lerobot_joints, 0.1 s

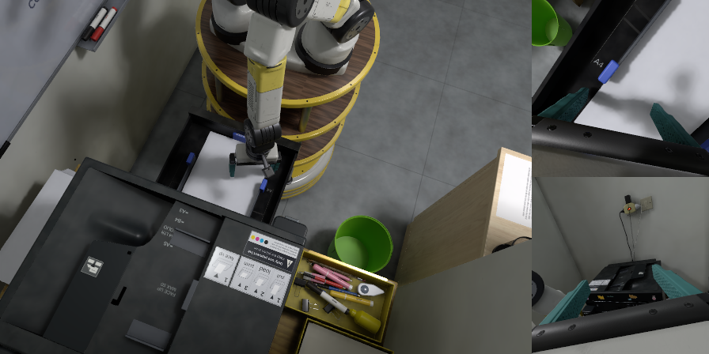R joints 24 -47 -16 139 69 54 86, 368 -222 633, 93 34 -12, 34 -94 -4, 110. L joints -30 45 -22 130 58 12 -18, 457 55 48, 3 -6 -100, 44 -90 7, 110. Camera 921 200 1204, -37 -8 -93, -34 94 6
{"right_j1.pos": 24.4, "right_j2.pos": -46.6, "right_j3.pos": -15.8, "right_j4.pos": 139.2, "right_j5.pos": 68.6, "right_j6.pos": 53.6, "right_j7.pos": 86.3, "right_grip.pos": 100, "left_j1.pos": -30.5, "left_j2.pos": 45.3, "left_j3.pos": -22.3, "left_j4.pos": 130.4, "left_j5.pos": 58.3, "left_j6.pos": 11.6, "left_j7.pos": -17.5, "left_grip.pos": 100}

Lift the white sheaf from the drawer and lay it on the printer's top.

{"right_j1.pos": 24.4, "right_j2.pos": -46.6, "right_j3.pos": -15.9, "right_j4.pos": 139.2, "right_j5.pos": 68.6, "right_j6.pos": 53.6, "right_j7.pos": 86.3, "right_grip.pos": 100, "left_j1.pos": -30.0, "left_j2.pos": 45.9, "left_j3.pos": -21.4, "left_j4.pos": 130.4, "left_j5.pos": 58.9, "left_j6.pos": 10.5, "left_j7.pos": -17.6, "left_grip.pos": 100}
